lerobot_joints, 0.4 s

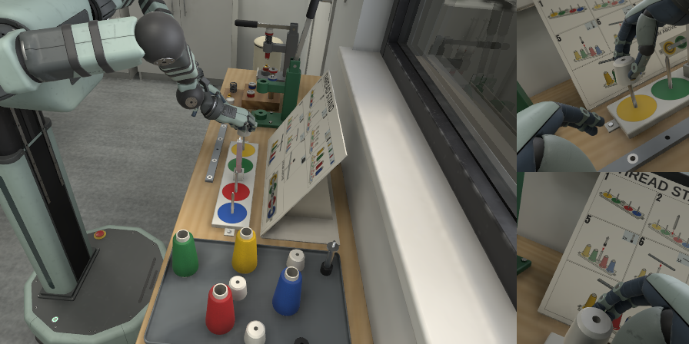R joints 103 -11 54 96 47 46 33, 496 133 860, 23 47 -85, 97 -17 17, 30, tips 12 19 104, 20 62 105, 5 61 105, -8 36 47. L joints 122 87 18 134 4 21 -65, 381 223 840, 6 -50 -86, -100 1 -7, 81, tips 13 11 103, 20 -89 104, 5 -89 105, -8 -34 56. Torso joints 715. Base. Camera 558 -787 1430, -1 78 -62, 100 6 7
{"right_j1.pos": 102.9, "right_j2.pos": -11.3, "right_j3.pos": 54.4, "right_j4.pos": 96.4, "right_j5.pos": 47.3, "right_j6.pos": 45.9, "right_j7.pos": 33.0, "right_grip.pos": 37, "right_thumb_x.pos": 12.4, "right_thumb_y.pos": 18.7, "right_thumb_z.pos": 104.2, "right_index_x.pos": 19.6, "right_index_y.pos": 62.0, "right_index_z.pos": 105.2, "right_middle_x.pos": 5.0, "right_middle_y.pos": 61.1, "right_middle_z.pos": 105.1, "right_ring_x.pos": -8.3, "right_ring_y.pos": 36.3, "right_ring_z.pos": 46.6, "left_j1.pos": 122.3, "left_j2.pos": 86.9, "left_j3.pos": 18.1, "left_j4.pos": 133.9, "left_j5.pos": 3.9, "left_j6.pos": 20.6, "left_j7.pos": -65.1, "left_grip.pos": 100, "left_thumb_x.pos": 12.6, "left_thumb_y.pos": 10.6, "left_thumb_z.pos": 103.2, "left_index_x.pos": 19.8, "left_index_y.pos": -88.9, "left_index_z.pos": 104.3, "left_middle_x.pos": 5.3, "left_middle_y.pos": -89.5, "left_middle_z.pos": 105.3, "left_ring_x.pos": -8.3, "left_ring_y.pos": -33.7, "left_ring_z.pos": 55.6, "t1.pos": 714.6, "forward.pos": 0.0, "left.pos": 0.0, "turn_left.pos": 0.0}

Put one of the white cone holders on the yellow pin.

{"right_j1.pos": 94.6, "right_j2.pos": -12.2, "right_j3.pos": 49.8, "right_j4.pos": 90.5, "right_j5.pos": 39.6, "right_j6.pos": 49.9, "right_j7.pos": 26.2, "right_grip.pos": 19, "right_thumb_x.pos": 14.0, "right_thumb_y.pos": 34.6, "right_thumb_z.pos": 100.2, "right_index_x.pos": 18.6, "right_index_y.pos": 52.0, "right_index_z.pos": 103.3, "right_middle_x.pos": 5.0, "right_middle_y.pos": 54.1, "right_middle_z.pos": 102.8, "right_ring_x.pos": -8.2, "right_ring_y.pos": 36.3, "right_ring_z.pos": 46.6, "left_j1.pos": 122.1, "left_j2.pos": 86.8, "left_j3.pos": 18.0, "left_j4.pos": 133.8, "left_j5.pos": 3.6, "left_j6.pos": 20.6, "left_j7.pos": -65.2, "left_grip.pos": 100, "left_thumb_x.pos": 12.6, "left_thumb_y.pos": 10.3, "left_thumb_z.pos": 103.3, "left_index_x.pos": 19.9, "left_index_y.pos": -89.0, "left_index_z.pos": 104.3, "left_middle_x.pos": 5.4, "left_middle_y.pos": -89.5, "left_middle_z.pos": 105.3, "left_ring_x.pos": -8.4, "left_ring_y.pos": -33.3, "left_ring_z.pos": 55.6, "t1.pos": 715.2, "forward.pos": 0.0, "left.pos": 0.0, "turn_left.pos": 0.0}
